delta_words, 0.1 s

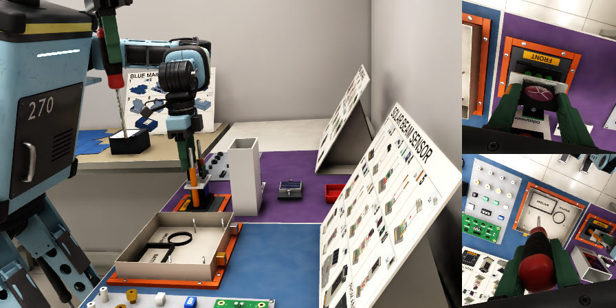R -200 27 751, 2 100 1, -40 0 91, 29. L -131 305 1028, 2 100 1, 19 -1 98, 43. Base. Camera 428, -2 28 96, 100 9 0

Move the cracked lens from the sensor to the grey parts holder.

R right 0 close 28 L left 1 up 11 away 1 close 5
